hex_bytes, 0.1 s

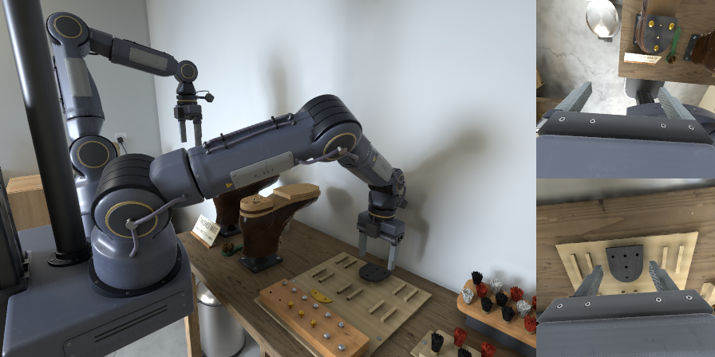R 296 418 688, 0 100 0, 62 0 -78, 76. L -270 133 977, 0 100 0, 63 0 -78, 110. Base. Camera 473, 0 27 96, 100 0 0

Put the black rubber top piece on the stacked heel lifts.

7FA7F98388008008004F0800800800800800800000800800800
